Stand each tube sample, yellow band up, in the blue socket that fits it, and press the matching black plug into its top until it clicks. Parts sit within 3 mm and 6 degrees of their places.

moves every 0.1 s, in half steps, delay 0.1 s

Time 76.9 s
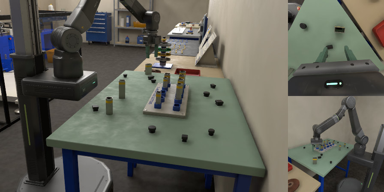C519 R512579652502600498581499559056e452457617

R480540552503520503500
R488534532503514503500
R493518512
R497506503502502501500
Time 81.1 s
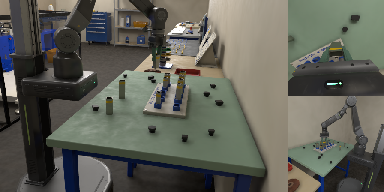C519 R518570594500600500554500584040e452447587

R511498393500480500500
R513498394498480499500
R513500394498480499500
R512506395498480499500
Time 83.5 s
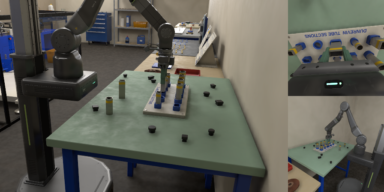C519 R525587546501600500520500598040e469456566

R498522499
R499528502
R499518502
hold
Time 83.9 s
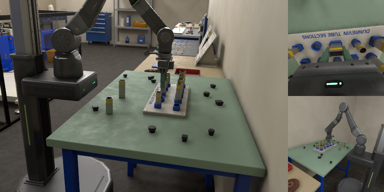C519 R525593546501600500520500598040e473459566

hold
R498500499500500500516
hold
hold
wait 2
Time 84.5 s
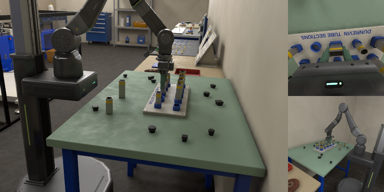C519 R525593546501600499520500598048e473459566

R497498501
R497494501
R497478501
R498456499
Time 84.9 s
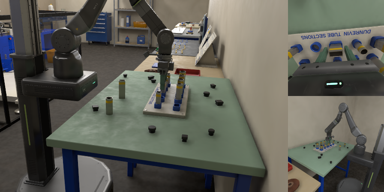C519 R525593546501600499520500598056e473459566

R495432496
R487422489
R463442469
R438472449
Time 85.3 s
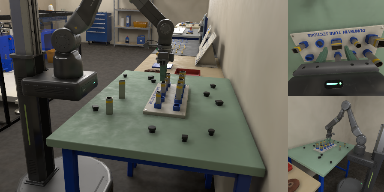C519 R524580545502600499520500598056e464452566

R424492437
R422498434
R422498434
R422498434
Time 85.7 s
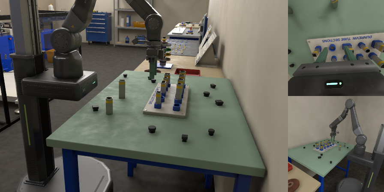C519 R509577533502600500520500598056e455447560

R422498434499500502500
R420502435
R422502436
R422504434
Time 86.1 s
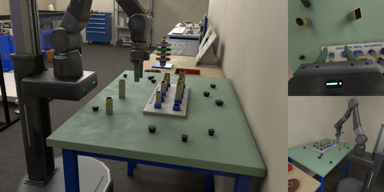C519 R491577517501600500520500598056e446444552

R422510434499500502500
R424516437
R430522441
R438528449
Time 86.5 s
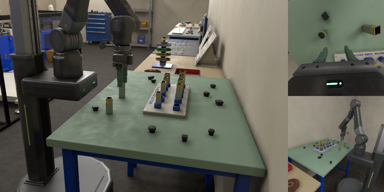C519 R477579504501600500520499598056e443444546

R455530461
R471528476499500502500
R485516490
hold
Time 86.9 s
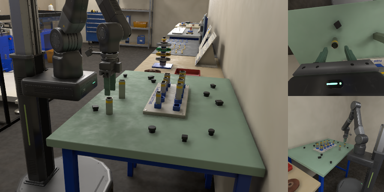C519 R466586495500600501520499598056e443447536

hold
hold
hold
hold
R500526500
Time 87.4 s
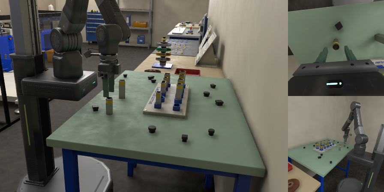C519 R466586495500600500520500598056e443447537

R502552501
R502556501
R499542502
R497522503
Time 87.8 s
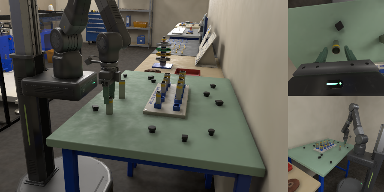C519 R466595495500600500520500598056e451453530

hold
hold
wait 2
R500500500500500500460
R500500500500500500460
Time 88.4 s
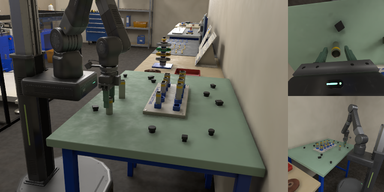C519 R466597495500600500520500598056e451454530

R499498502500500500460
hold
R499498502500500500460
R499500502500500500468
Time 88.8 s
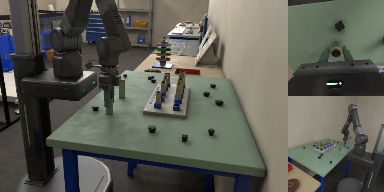C519 R466597495500600500520500598028e451454530

hold
hold
R503490503
R510472508
R529456520
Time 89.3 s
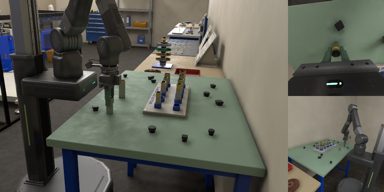C519 R467596495500600500520500598027e451453530

R554452533
R577458546
R589468553
R594476557
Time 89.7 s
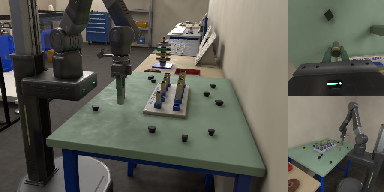C519 R480587503500600500520500598027e450449540

R596484556
R596490556
R596496556
R593498554
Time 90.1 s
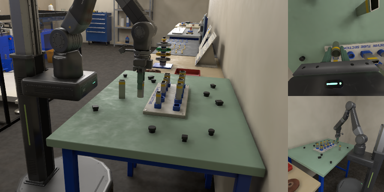C519 R503584516499600500520500598027e459451550

R587502552
R573506545
R554510533
R531506520
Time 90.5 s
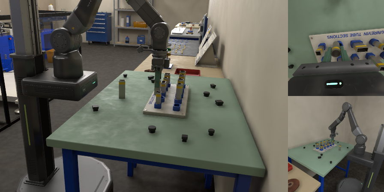C519 R518585525499600500520500598027e466455554

R512502507
hold
hold
hold
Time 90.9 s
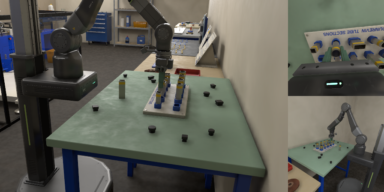C519 R521586527500600500520500598027e468456555

R500506500
R500514500
R500516500
R498516499
R497522501
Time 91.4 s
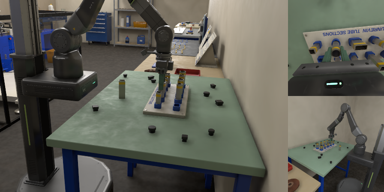C519 R521588527500600500520500598027e470458555

R498528499
R498518499
hold
hold
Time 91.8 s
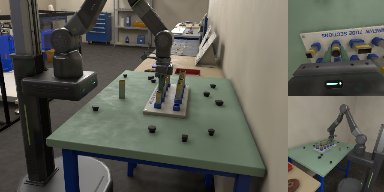C519 R521593527500600501520500598027e473460554

R497500501498500499517
hold
hold
hold
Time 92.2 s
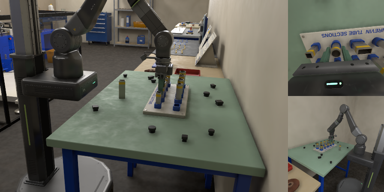C519 R521593527500600500520500598044e473460554

R500494500
R499478502502500501500
R495460502
R478448507500496500500
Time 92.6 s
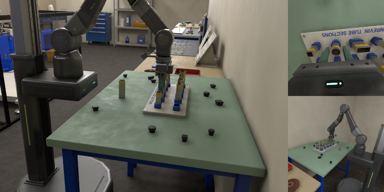C519 R521590527500600501520500598044e472459555

R460446515500492500500
R437456525500488500500
R420472531500484500500
R410484534500482500500
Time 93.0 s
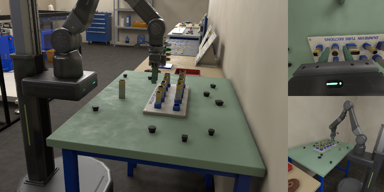C519 R509580531500600500512500599044e458449559

R410490534500482500500
R410496534500484500500
R410498534500484500500
R413502533500484500500
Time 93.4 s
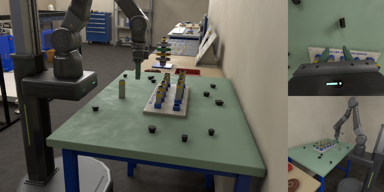C519 R492579538500600500501500600044e448444562

R420504530500486500500
R440508522500488500500
R458508516499492502500
R477506509499496502500
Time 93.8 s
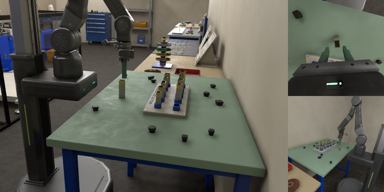C519 R476580543500600500490500600044e438440565

hold
hold
hold
hold
hold
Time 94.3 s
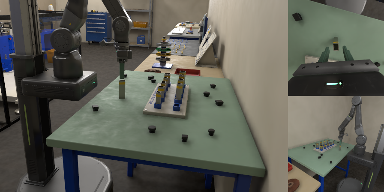C519 R475581544500600500490500599044e438440565

R500526500
R500552500
R500556500
R500542500
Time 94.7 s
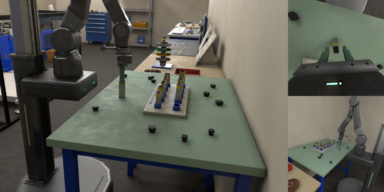C519 R475589544500600500490500599044e449444564

R497522501
hold
hold
R500500500
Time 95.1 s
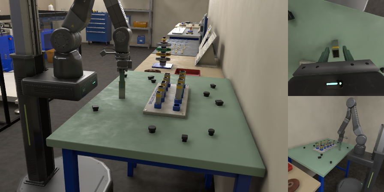C519 R475592544500600500490500599044e453446564

R500500500500500500460
R500500500500500500460
R498498499500500500460
hold
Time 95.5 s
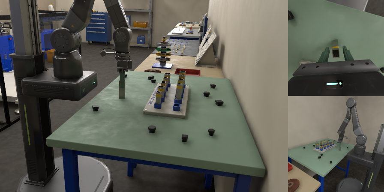C519 R475592544500600500490500599034e453446564

R500500500500500500466
R500500500
R500496500
R501480498501496498500
R506460496500492500500
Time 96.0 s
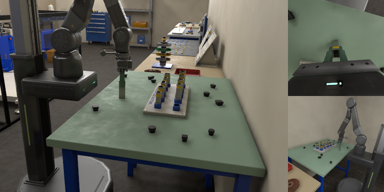C519 R476592544500600500489500599020e451445564

R517442489500482500500
R529434479500472500500
R542434469500466500500
R552438464500466500500
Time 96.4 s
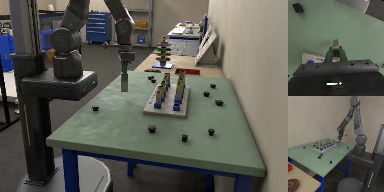C519 R479581541500600500477500597020e441441564

R560446461500464500500
R565456458500464500500
R569466453500464500500
R572474452500464500500
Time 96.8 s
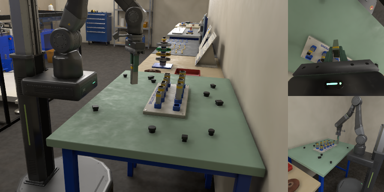C519 R494569532500600500449500586020e441441561

R572484450498464499500
R572490450498464499500
R573496449501464498500
R575498449501466498500
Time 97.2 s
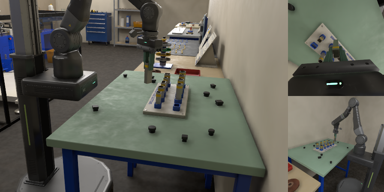C519 R510565521500600500428500569020e452446555

R573500449498466499500
R572502450498464499500
R569514453501464498500
R566526457501464498500
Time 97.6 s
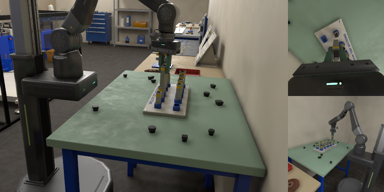C519 R526566510500600500412500548020e464454549

R551544466499466497500
R535556477498470499500
R517552489500476500500
R506538496500484500500
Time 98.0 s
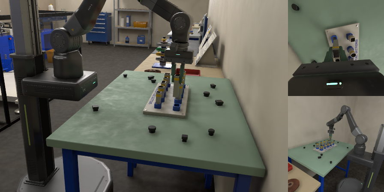C519 R535575504500600500404500528020e472462545

R498518499499492497500
R497504501
R497498501500500500500
R499498502
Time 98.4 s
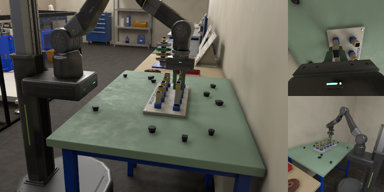C519 R536581503501600500402501520020e475465543

hold
hold
hold
R497506501
R500512500
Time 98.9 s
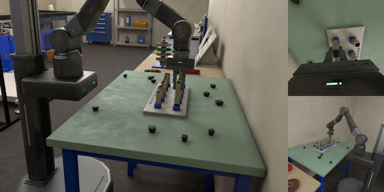C519 R536581503500600500402500520020e475465543

R500516500
R499516502
R497524501
R499528502
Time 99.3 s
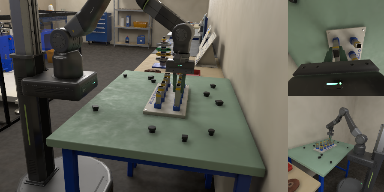C519 R536584503500600500402500520020e477467543

R499518502
hold
hold
R498500499501500498518
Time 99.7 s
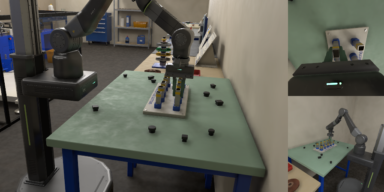C519 R536588503500600500402500520020e479468542

hold
R499500502500500500500
R499500502
hold
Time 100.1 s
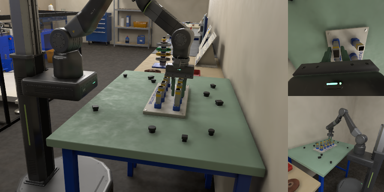C519 R537588503500600500402500520038e479469542

hold
R497486501
R497466501
R498442499500502500500
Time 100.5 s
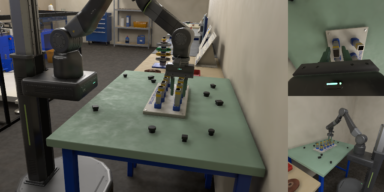C519 R536585503500600500402500520038e477467543

R501422498500508500500
R510430478500514500500
R526458448500518500500
R540486423500518500500
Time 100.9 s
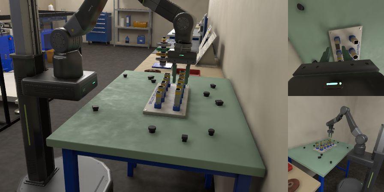C519 R539572498500600500404500529038e474465542

R546496413500520500500
R544502412500520500500
R542508413500520500500
R543518416498520499500
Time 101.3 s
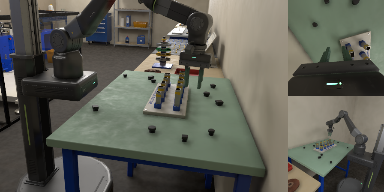C519 R549573479499600501410499543038e482478531

R541530419498520499500
R538546427498520499500
R533560436501520498500
R526570448501520498500
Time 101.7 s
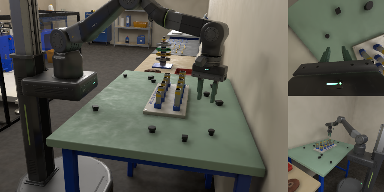C519 R558582462500600501417499556038e490498520

R519574460498520499500
R514566473498516499500
R508552486498512499500
R502532494
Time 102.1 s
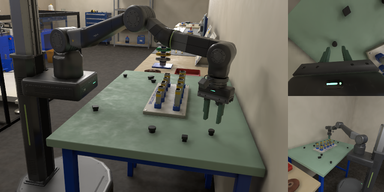C519 R561597456500600500425499566038e494515516

R500512500
hold
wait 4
R499496504
hold
